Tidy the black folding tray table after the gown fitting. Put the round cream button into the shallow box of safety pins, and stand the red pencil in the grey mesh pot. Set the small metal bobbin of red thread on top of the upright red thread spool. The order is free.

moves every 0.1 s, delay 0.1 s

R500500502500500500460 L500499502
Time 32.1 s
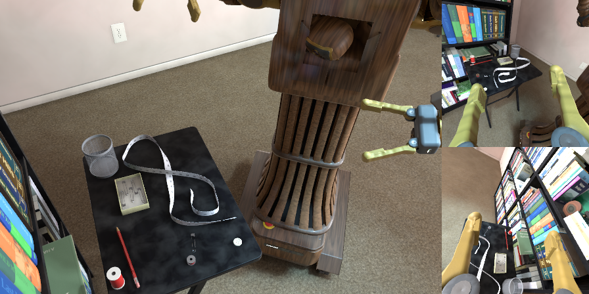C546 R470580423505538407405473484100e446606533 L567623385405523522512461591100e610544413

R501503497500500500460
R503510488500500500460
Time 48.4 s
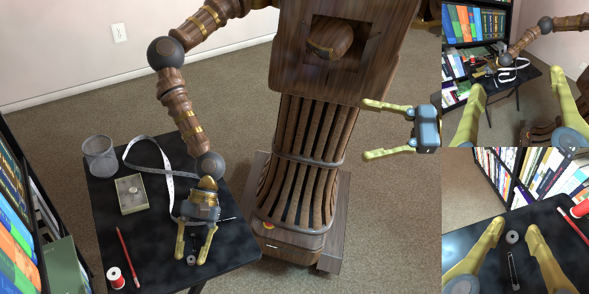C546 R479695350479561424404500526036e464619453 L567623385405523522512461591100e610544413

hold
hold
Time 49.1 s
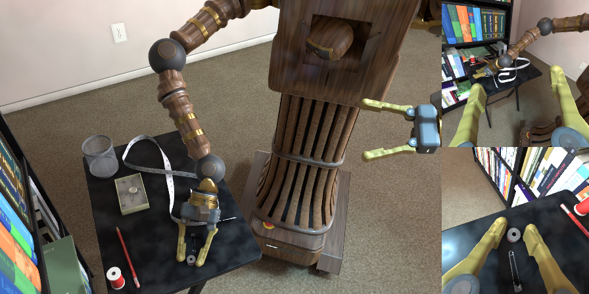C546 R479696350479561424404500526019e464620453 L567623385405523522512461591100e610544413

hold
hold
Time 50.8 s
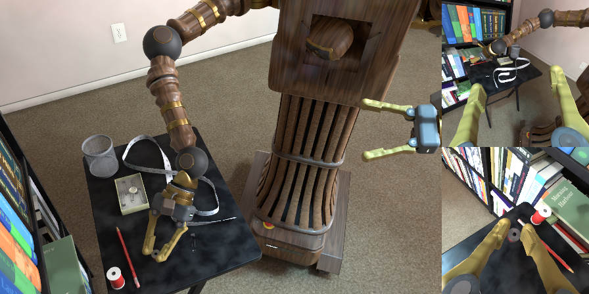C546 R456679345459562433415500552019e463610450 L567623385405523522512461591100e610544413

R468489498500510500500
R481494500
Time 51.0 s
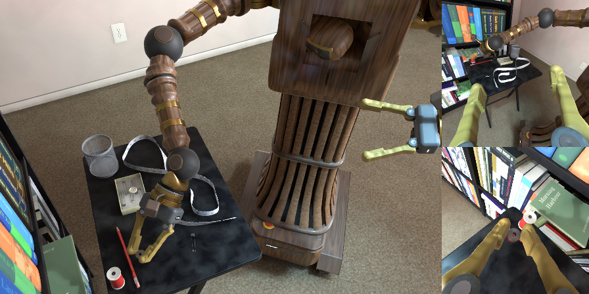C546 R449677344455562436418500558019e464610450 L567623385405523522512461591100e610544413

hold
hold
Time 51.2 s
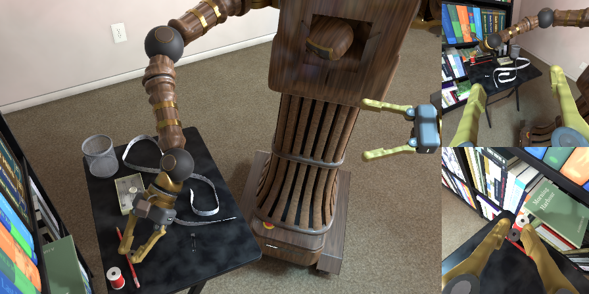C546 R447677343454562437420500559019e464610449 L567623385405523522512461591100e610544413

hold
R501499503
hold
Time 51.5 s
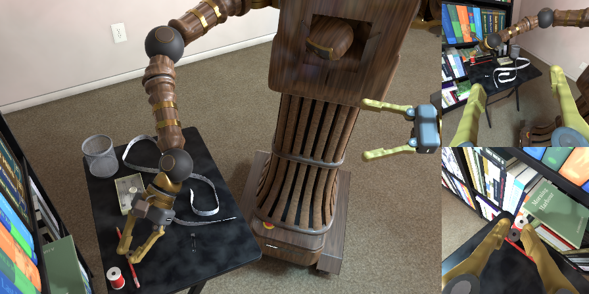C546 R447677343453562437420500559019e464610449 L567623385405523522512461591100e610544413

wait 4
R495500499
R489501495
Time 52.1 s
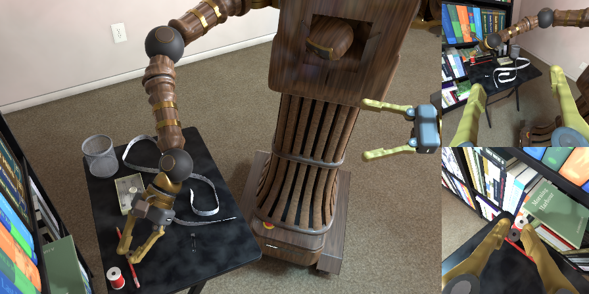C546 R447677343453562437420500559019e464610449 L567623385405523522512461591100e610544413

R482505492
R480507491500500501500
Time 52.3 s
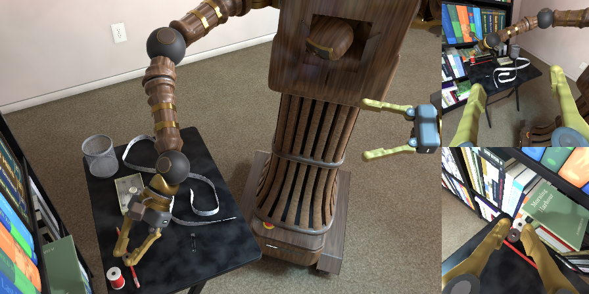C546 R444678341453562437420500559019e466611448 L567623385405523522512461591100e610544413

R483509494
R488510497
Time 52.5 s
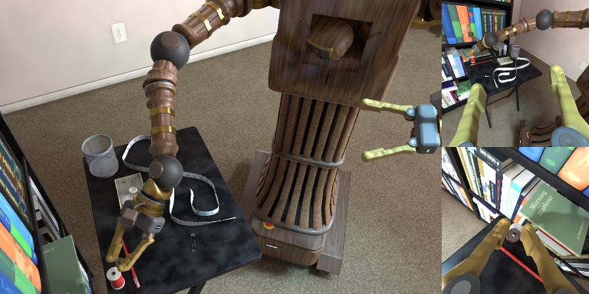C546 R440679338453562437420500560019e469613445 L567623385405523522511461591100e610544413

R494510501
R497508504
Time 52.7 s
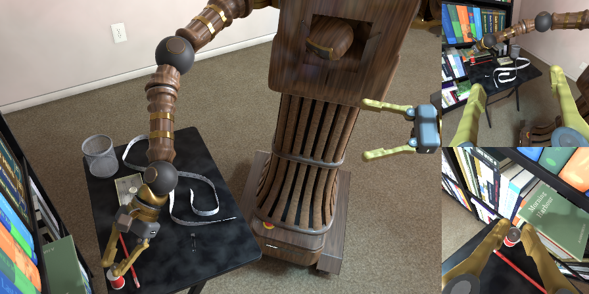C546 R438681337453562437420500559019e472615444 L567623385405523522511461591100e610544413

R501505506
R503502507500500500517
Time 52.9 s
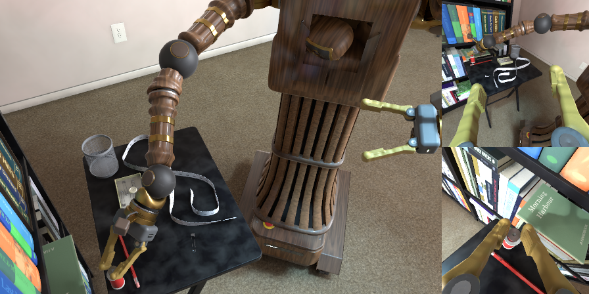C546 R437683337453562437420500560019e473616443 L567623385405523522512461591100e610544413

hold
hold
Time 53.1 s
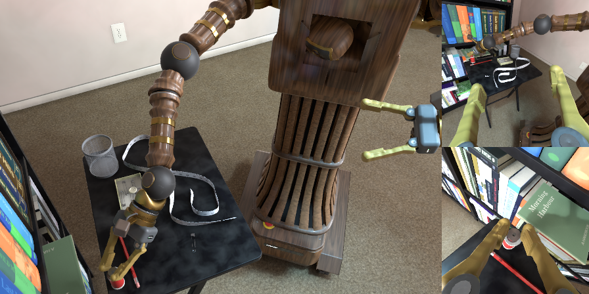C546 R437683337453562437420500559032e474616443 L567623385405523522512461591100e610544413

hold
hold
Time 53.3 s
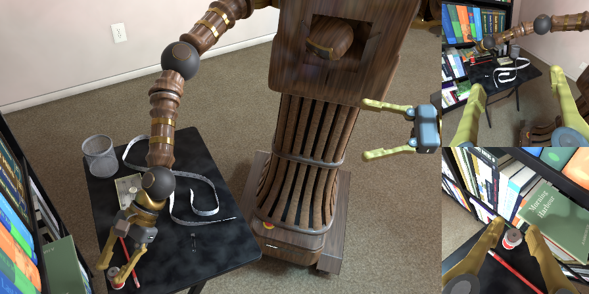C546 R437683337453562437420500560036e474616443 L567623385405523522512461591100e610544413

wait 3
R503496509
hold
hold
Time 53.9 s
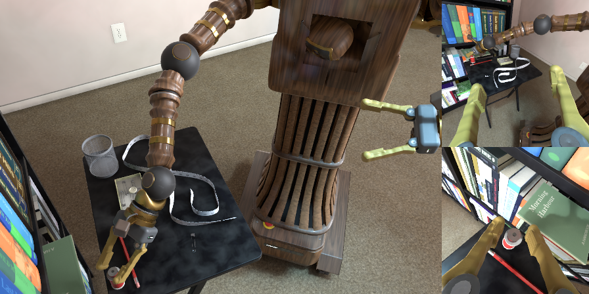C546 R437683337453562437420500560036e473616443 L567623385405523522512461591100e610544413

hold
hold
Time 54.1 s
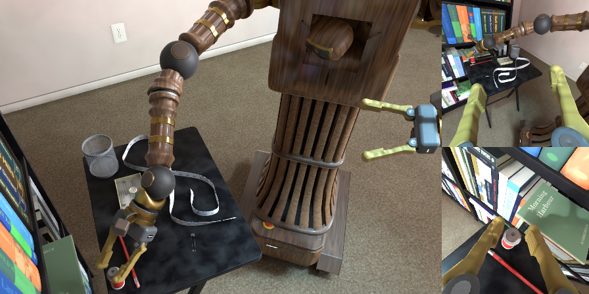C546 R437683337453562437420500560036e473616443 L567623385405523522512461591100e610544413

R504489508
R503480509500502500524
R501473515500507500500
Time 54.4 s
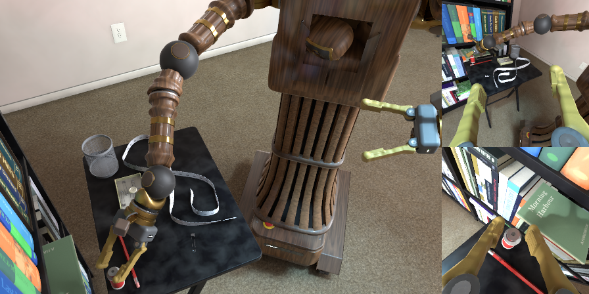C546 R437682337453562437420500560036e471614444 L567623385405523522512461591100e610544413

R499474522501512500500
R497481530501517499500
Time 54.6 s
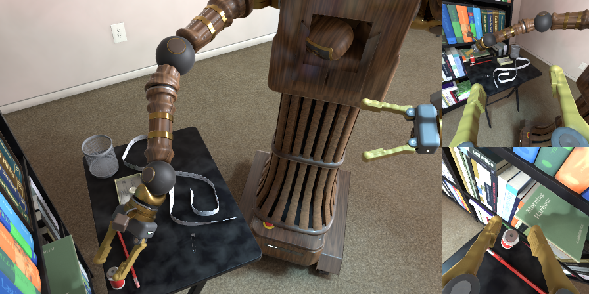C546 R437677339450561439422500563060e468611445 L567623385405523522512461591100e610544413

R495492536501520499500
R494504537501522499500
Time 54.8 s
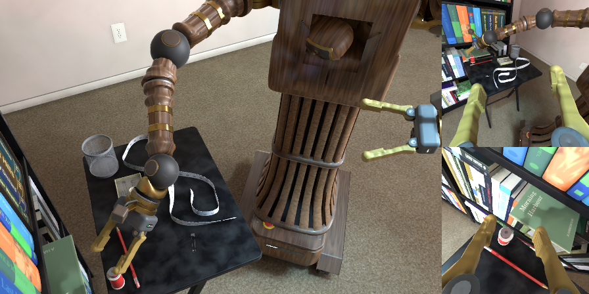C546 R437674343445562444429500570060e466609447 L567623385405523522512461591100e610544413

R495514534501521499500
R496519528501519499500
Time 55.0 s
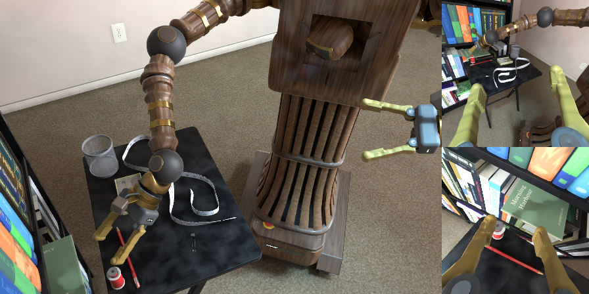C546 R435675349439563451438500578060e466610448 L567623385405523522512461591100e610544413

R499522521501516499500
R500521516501512499500
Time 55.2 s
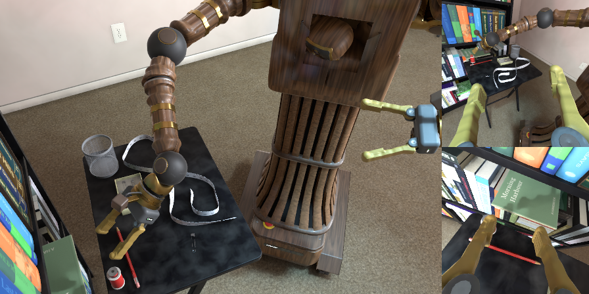C546 R434679353435563458446500584060e467612447 L567623385405523522512461591100e610544413

R501519511501508500500
R500513509
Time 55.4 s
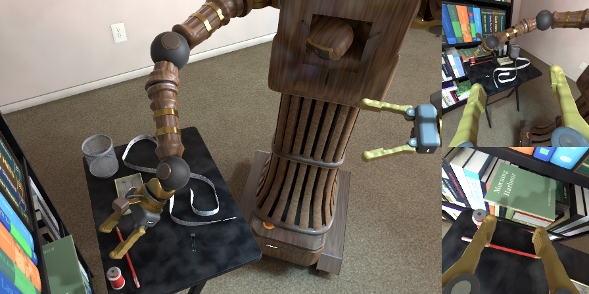C546 R434683355432564463452500588060e469614446 L567623385405523522512461591100e610544413

hold
hold
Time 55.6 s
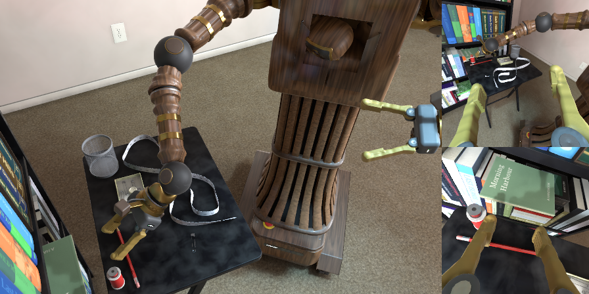C546 R434685355431564465454500589060e470615445 L567623385405523522512461591100e610544413

hold
hold
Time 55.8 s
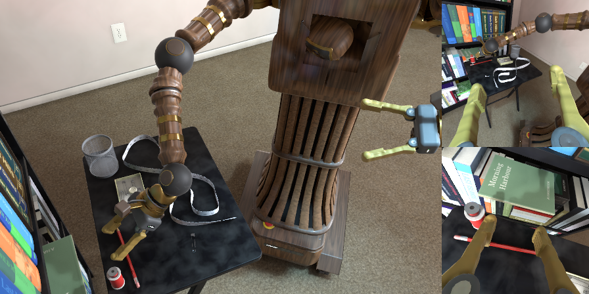C546 R434686355431564465454499589060e470615445 L567623385405523522512461591100e610544413

hold
hold
R501498502
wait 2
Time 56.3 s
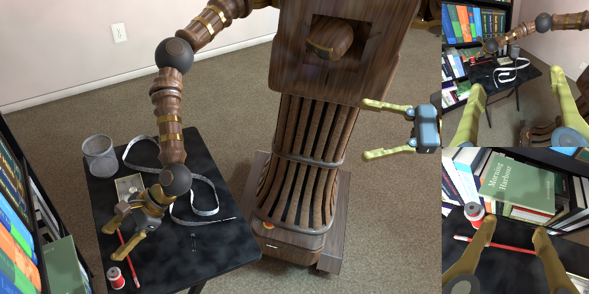C546 R434686355431564465454499589060e470615445 L567623385405523522512461591100e610544413

hold
hold
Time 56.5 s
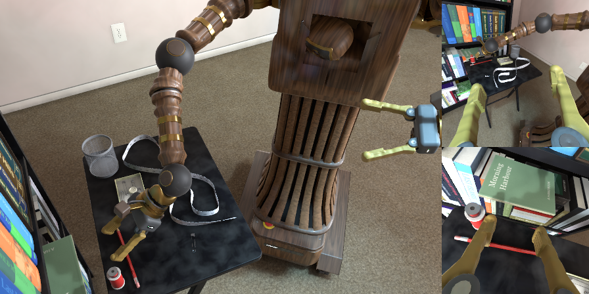C546 R434686355431564465454500589060e470615445 L567623385405523522512461591100e610544413

R501505504501500497500
R500512505502500495500
R500517506503500494500
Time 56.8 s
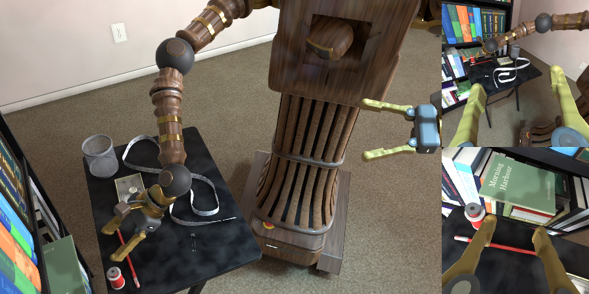C546 R434687355432565466455500589060e471616445 L567623385405523522512461591100e610544413

R501518505502500495500
R502516506
